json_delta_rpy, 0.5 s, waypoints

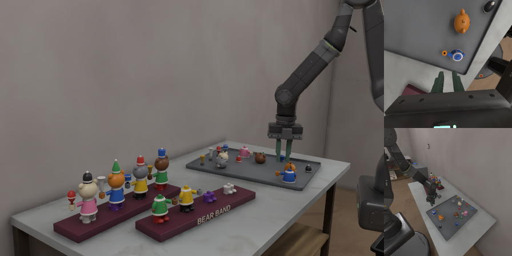R 417 -57 100, 0 0 -100, -96 -29 -1, 20. Base. Camera 254 1192 458, 37 -91 -21, -93 -38 2

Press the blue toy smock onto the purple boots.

{"arm": {"position": {"x": -21.4, "y": -40.5, "z": -17.0}, "rotation": {"roll": -0.2, "pitch": 0.1, "yaw": 3.4}}, "base": {"forward": -0.1, "left": -0.1, "turn_left": 0.0}}
